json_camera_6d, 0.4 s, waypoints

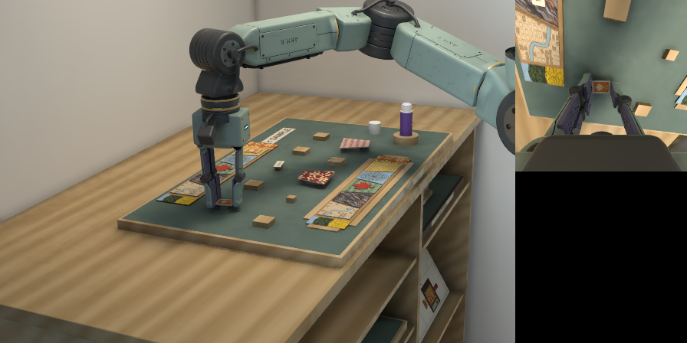R -55 39 1372, 4 94 32, 96 6 -28, 29. Camera 527, -4 -94 -33
{"arm": {"position": [-0.055, 0.039, 1.372], "rotation": [0.283, -0.322, 0.903, 0.958, 0.057, -0.280], "gripper": 0.029}}

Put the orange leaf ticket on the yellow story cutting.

{"arm": {"position": [-0.047, 0.009, 1.370], "rotation": [0.283, -0.322, 0.903, 0.958, 0.058, -0.280], "gripper": 0.020}}
